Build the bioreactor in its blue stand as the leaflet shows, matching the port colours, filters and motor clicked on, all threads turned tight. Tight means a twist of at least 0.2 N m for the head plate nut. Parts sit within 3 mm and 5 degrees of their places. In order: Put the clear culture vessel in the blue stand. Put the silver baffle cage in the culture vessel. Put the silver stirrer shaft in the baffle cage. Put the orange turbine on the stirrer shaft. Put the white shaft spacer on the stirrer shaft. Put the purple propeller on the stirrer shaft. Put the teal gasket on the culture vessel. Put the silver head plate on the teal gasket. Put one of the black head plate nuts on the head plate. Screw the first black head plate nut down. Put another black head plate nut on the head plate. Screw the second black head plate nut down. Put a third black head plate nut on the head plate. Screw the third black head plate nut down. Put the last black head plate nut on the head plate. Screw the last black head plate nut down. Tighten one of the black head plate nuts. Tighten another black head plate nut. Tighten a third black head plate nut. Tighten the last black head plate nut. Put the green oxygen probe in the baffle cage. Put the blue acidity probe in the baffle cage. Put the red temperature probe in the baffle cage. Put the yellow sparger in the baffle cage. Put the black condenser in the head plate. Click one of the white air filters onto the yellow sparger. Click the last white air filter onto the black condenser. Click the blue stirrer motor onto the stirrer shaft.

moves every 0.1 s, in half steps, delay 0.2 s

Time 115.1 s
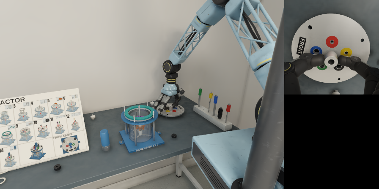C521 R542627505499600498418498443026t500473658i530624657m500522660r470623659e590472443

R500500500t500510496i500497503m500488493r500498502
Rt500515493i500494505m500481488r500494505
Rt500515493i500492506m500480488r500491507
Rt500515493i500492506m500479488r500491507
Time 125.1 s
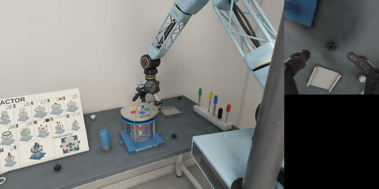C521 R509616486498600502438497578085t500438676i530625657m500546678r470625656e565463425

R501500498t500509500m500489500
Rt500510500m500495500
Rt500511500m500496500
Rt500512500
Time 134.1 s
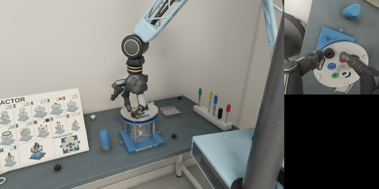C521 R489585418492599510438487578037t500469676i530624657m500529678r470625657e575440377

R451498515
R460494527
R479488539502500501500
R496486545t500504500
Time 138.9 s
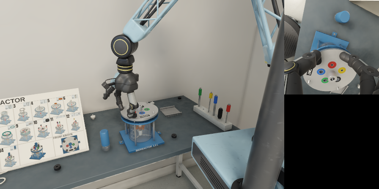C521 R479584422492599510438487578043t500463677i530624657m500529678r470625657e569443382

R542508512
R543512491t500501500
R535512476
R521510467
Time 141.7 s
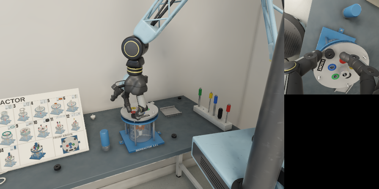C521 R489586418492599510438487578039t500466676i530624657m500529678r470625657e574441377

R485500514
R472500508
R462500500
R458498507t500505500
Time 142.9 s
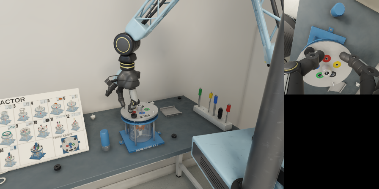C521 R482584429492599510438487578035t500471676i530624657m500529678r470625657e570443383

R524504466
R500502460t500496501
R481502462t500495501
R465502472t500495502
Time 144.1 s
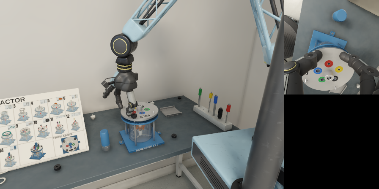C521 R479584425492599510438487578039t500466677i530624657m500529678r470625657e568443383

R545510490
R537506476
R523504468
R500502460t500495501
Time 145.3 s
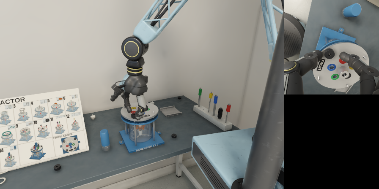C521 R489586418492599510438487578039t500466677i530624657m500529678r470625657e574441377

R500472500
R492450498500498500500
R459464483498484499500
R420500469497468497500
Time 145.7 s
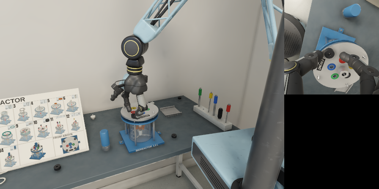C521 R489584418492599510438487578037t500469676i530624657m500529678r470625657e576440377

R394534463497458497500
R391548460497456497500
R398552458499456497500
R397556460498458499500
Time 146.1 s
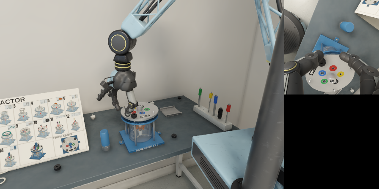C521 R475582413492599507425489565037t500469676i530624657m500529678r470625657e569443381

R397558460498458499500
R399556461498458499500
R397556460499458497500
R397556460499458497500
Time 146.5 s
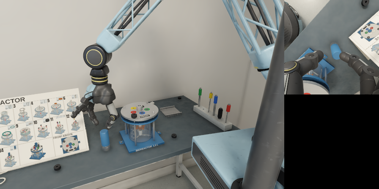C521 R454593405492600503409492540036t500469676i530624657m500529678r470625657e550453391

R397556460500458500500
R399556463500458500500
R399554461500458500500
R401554461501460498500
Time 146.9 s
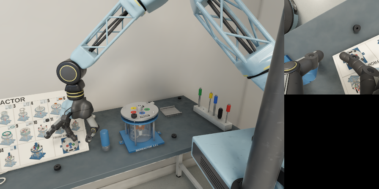C521 R433605397495600500401495511036t500469676i530624657m500529678r470625657e531467398

R418546469500468500500
R439534476500476500500
R468516488501486503500
hold
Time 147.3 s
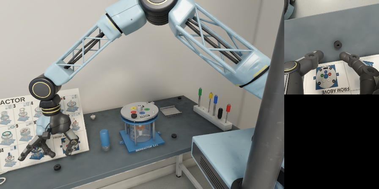C521 R414616389497600498401497483036t500469676i530624657m500529678r470625657e513484400

hold
hold
hold
hold
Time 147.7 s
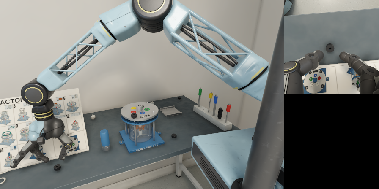C521 R409618387496600498403496477036t500469676i530624657m500529678r470625657e510488399

R500524500
R500550500
R503560499
R502544501
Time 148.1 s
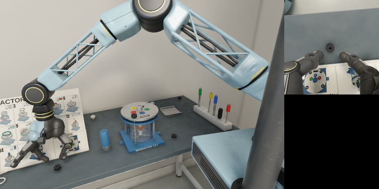C521 R409619388496600498403496477036t500469676i530624657m500529678r470625657e510488399

R502522501500500500500
hold
hold
Rt500502500m500497500
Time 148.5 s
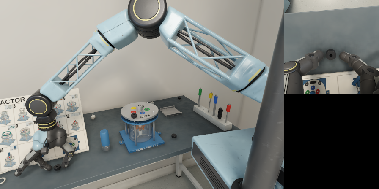C521 R410628388496600498403496477036t500469675i530624657m500529678r470625657e507493400

Rt500506500m500495500
Rt500509500
Rt500504501m500495500
Rt500504500m500495500
Rt500504500m500495500
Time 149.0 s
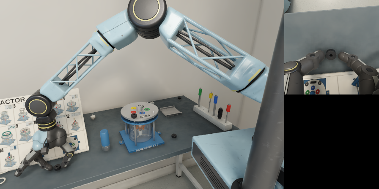C521 R410628388497600498403496477029t500473675i530624657m500525678r470625657e507493400

Rt500504499i500499501m500494498r500499501
R501502498t500511497i500495505m500484494r500496503
Rt500517493i500493506m500474488r500492506
Rt500519493i500493506m500474488r500492507
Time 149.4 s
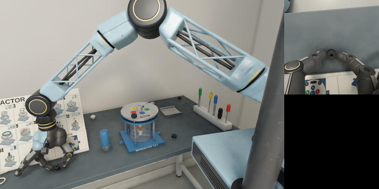C521 R410628388497600498403496477021t500477676i530624657m500521678r470625657e507493400

Ri500492506m500474488r500492506
Ri500492506r500492506
Ri500492506r500492506
Ri500492505r500492505
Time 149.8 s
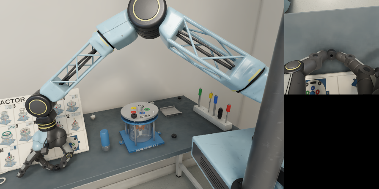C521 R410628388497600498403496477017t500478675i530617664m500519677r470616664e507493399

Ri500492505r500492505
R500484500i500493504r500496503
R502454501i500493504r500495503
R512422508r500497502
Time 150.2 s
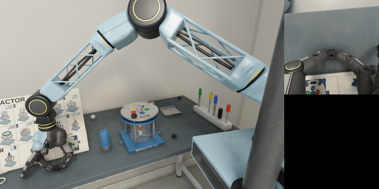C521 R410628388497600498403496477017t500479675i530607670m500519677r470606671e507493400

R529400520i500495502r500502499
R551398536
R570410548498500499500i500497501
R586428560i500496502
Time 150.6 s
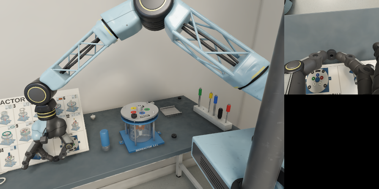C521 R412615389496600498403496477017t500479675i530600674m500519677r470599676e513485399

R592444566497500497500e588442533
R598452568
R599458570
R601458571
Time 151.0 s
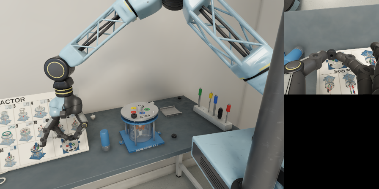C521 R428599400496600498403495477017t500479675i530596676m500519677r470606672e530470404

R599458570497500497500
R601460571
R601462571
R600460568
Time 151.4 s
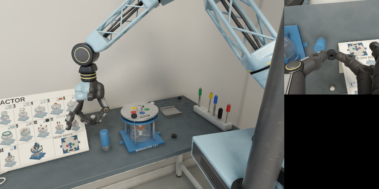C521 R448590414496600497403495477017t500479675i530595677m500519677r470606672e548460407

R600458568499500497500
R600460568
R599460570497500497500
R600460568
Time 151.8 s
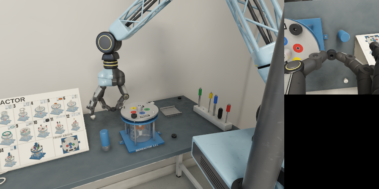C521 R468582428497600496403496477017t500479675i530595677m500519677r470606672e566452405

R599464570
R602478569499502497500
R599500570
R576526557498500499500
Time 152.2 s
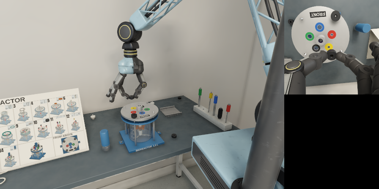C521 R488574442497600494403496477017t500479675i530595677m500519677r470606672e580446401

R543550531
R514550509
R502528501501500498500
R501506498
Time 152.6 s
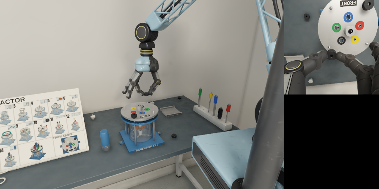C521 R504578453497600493403495477017t500479675i530594677m500519677r470606672e586446403

hold
hold
hold
R500506500497500501500
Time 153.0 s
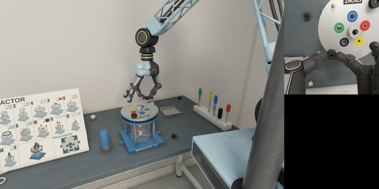C521 R504582453498600493403496477017t500479675i530594677m500519677r470606672e585447405

R501514503497500503500
R501518503497500503500
R502516501
R501514498
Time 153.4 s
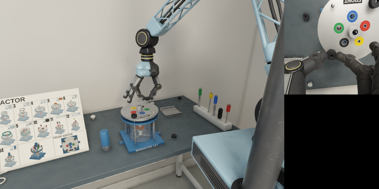C521 R504583453497600492403495477017t500479675i530594677m500519677r470606672e585447406

R500514500
R500510500
hold
hold
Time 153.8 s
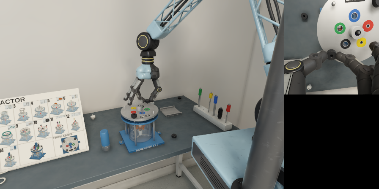C521 R504586453496600491403494477017t500479675i530594677m500519677r470606672e585448408

Rt500514495m500480492
Rt500505499m500493498r500501500
Rt500499500m500500501
Rm500501500
Rt500499500r500500501
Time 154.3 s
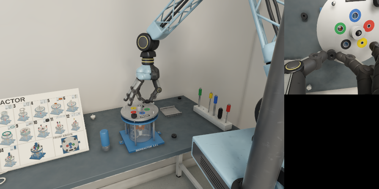C521 R504587453496600491403494477018t500478675i530594677m500520677r470606672e584448408

Rt500499500m500500499r500498502
Rt500497499m500502499r500499501
Rt500493500i500510495m500507500r500506496
Rt500492500i500517491m500508500r500510493
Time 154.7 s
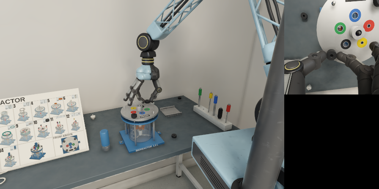C521 R504587453496600491403494477022t500476675i530594677m500521678r470606672e584448408

Rt500494501i500523486m500506501r500515489
Ri500519487
Rt500499500r500507495
Ri500508493r500505496
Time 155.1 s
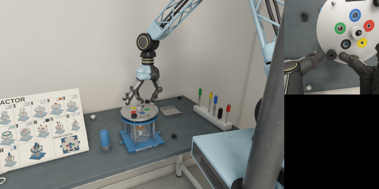C521 R504587453496600491403494477035t500470675i530610669m500528678r470613667e584449408

R500496500503500505500r500505495
R501492498505500510500i500504497r500505495
R501488496506502513500
R501490498506502513500
